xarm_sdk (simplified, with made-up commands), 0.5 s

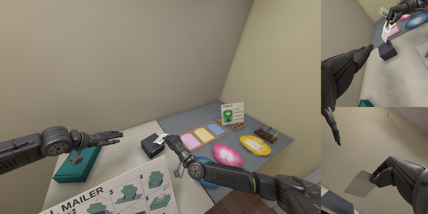R 522 -68 990, 77 52 -38, 31 21 93, 0, tips 12 36 103, 14 42 105, 5 38 52, -9 36 47, -18 35 43. L 465 203 1017, 7 -7 -99, -73 68 -10, 25, tips 46 -87 62, 23 -120 81, 4 -129 86, -14 -121 82, -33 -104 72. Base. Camera 142 -8 1452, 83 -8 -55, -10 -100 0
right.set_servo_cartesian([522.0, -67.8, 989.6, 112.1, -0.1, 123.9])
right.set_gripper_position(0)
right.move_thumb(12.0, 35.8, 103.2)
right.move_index(14.1, 42.5, 105.2)
right.move_middle(5.2, 37.7, 52.4)
right.move_ring(-8.7, 35.8, 47.1)
right.move_little(-18.3, 34.6, 42.6)
left.set_servo_cartesian([464.9, 203.3, 1017.4, -174.2, 0.0, -133.0])
left.set_gripper_position(261)
left.move_thumb(46.2, -87.3, 62.1)
left.move_index(22.6, -120.2, 81.4)
left.move_middle(3.8, -129.1, 85.8)
left.move_ring(-14.4, -121.4, 81.6)
left.move_little(-33.5, -103.5, 71.5)
base.move(0.0, 0.0, 0.0)

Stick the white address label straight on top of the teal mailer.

right.set_servo_cartesian([521.9, -67.9, 989.3, 112.1, -0.2, 123.9])
right.set_gripper_position(4)
right.move_thumb(15.8, 52.9, 95.2)
right.move_index(18.2, 19.7, 93.1)
right.move_middle(5.2, 37.7, 52.3)
right.move_ring(-9.0, 36.1, 47.1)
right.move_little(-18.0, 34.6, 42.5)
left.set_servo_cartesian([464.8, 203.1, 1017.5, -174.2, 0.0, -133.0])
left.set_gripper_position(263)
left.move_thumb(46.2, -87.2, 62.2)
left.move_index(22.7, -120.4, 81.3)
left.move_middle(3.7, -128.5, 86.3)
left.move_ring(-14.3, -120.8, 82.4)
left.move_little(-33.1, -102.9, 72.0)
base.move(10.6, -1.0, 5.5)
